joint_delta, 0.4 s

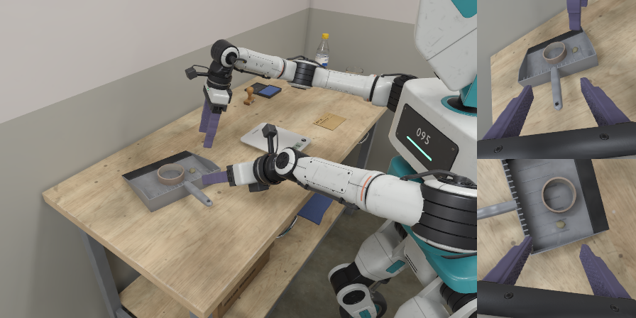R joints 88 39 -64 68 -107 99 -160, 623 -315 140, 24 2 -97, 8 -100 0, 80. L joints 111 17 -116 91 -105 20 -156, 599 -105 141, 51 -65 -57, -86 -45 -26, 80. Torso joints 303. Camera 667 609 703, -13 -81 -58, -99 15 1

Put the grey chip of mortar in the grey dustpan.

R500498500497500500498500 L529525504544506514510500
